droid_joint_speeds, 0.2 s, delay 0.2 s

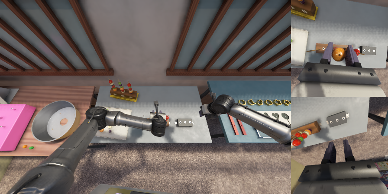R joints 69 66 -94 111 73 -72 48, 436 -355 318, 0 0 -100, 0 -100 0, 24. L joints 49 11 -91 109 10 -98 -87, 415 -51 294, 63 1 -78, 1 -100 0, 37. Torso joints 552. Base. Head 6 64. Camera 221 6 940, 43 4 -90, 10 -99 0

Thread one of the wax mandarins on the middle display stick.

[0.00, 0.00, 0.00, 0.00, 0.00, 0.00, 0.00, 0.74, -0.20, -0.01, -0.18, -0.44, -0.23, 0.43, 0.12, 0.66, 0.000, 0.000, 0.000, 0.00, 0.00, 0.00]
